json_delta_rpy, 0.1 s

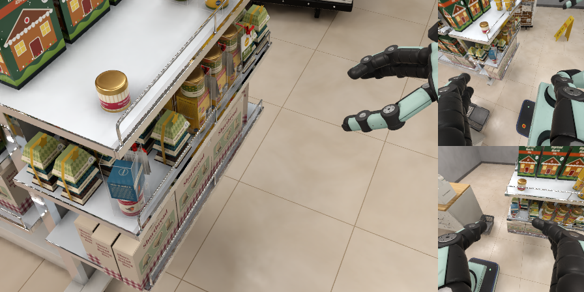R 233 -433 543, 81 16 -57, 16 -99 -5, 108, tips 0 -60 179, 15 50 178, -15 90 178. L 325 41 542, 31 -70 -64, -92 -39 -1, 152, tips 0 92 177, 15 -91 178, -15 -91 178. Camera 184 180 1076, 29 -59 -75, -90 -44 0

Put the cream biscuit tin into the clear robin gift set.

{"right": {"grip": 0.67, "thumb": {"thumb_x": 0.0, "thumb_y": 2.1, "thumb_z": -0.4}}}
